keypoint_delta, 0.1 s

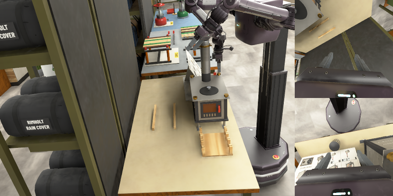R 405 848 1864, 1 100 0, -18 0 -98, 84. L 161 496 1372, -66 74 12, -51 -32 -80, 70. Base. Camera 1061, -7 48 87, 99 14 0

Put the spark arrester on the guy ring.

R501549533506501497490500501 L499500502501499500501500500 B500500500
